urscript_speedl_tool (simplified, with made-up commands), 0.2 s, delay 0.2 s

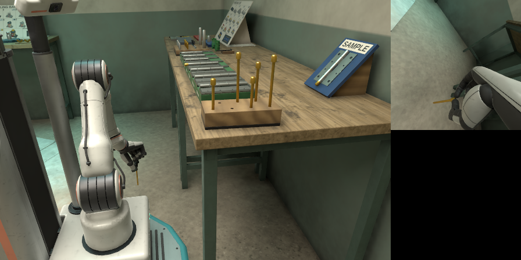R -322 808 1234, 31 95 1, -1 -1 100, 0, tips 24 52 155, 26 79 157, 9 63 92, -15 60 82, -31 59 74. Base. Camera 1118, -1 43 90, 100 2 0

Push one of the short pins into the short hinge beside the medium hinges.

speedl(in_tool([-0.012, -0.027, -0.034, 0.00, 0.00, 0.02]), a=5)
rq_move(254)
set_thumb([0.000, 0.000, 0.000])
set_index([0.000, 0.000, 0.000])
set_middle([0.000, 0.000, 0.000])
set_ring([0.000, 0.000, 0.000])
set_little([0.000, 0.000, 0.000])
set_base([0.000, 0.000, 0.00])
